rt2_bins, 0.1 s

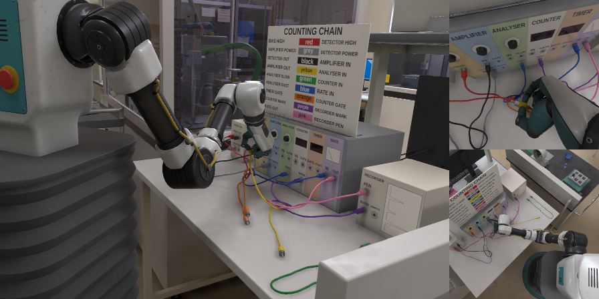R 532 -295 926, 29 55 -78, 27 -83 -49, 2, tips 19 33 107, 20 55 109, 7 45 63, -10 43 56, -22 41 51. Base. Camera -589 -635 1266, 90 34 -27, 37 -93 3

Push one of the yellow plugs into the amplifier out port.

0 134 127 128 127 130 106 255 128 128 128 128 128 128 128 128 128 128 128 128 128 128 128 128 128 128
